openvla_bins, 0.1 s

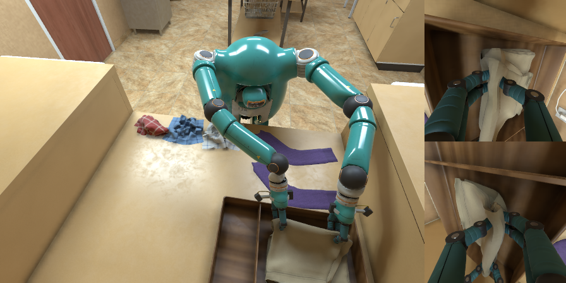R 245 297 789, 13 95 27, 5 -28 96, 6, tips 0 -11 144, 12 12 146, -12 13 146. L 420 327 751, -2 93 36, -18 35 -92, 2, tips 0 10 143, 12 -10 145, -12 -9 145. Base. Camera 878, -5 -64 -77

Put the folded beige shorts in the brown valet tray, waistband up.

128 128 128 129 128 128 0 128 128 128 128 128 128 128 128 128 128 128 129 129 128 128 0 128 128 128 128 128 128 128 128 128 128 128 128
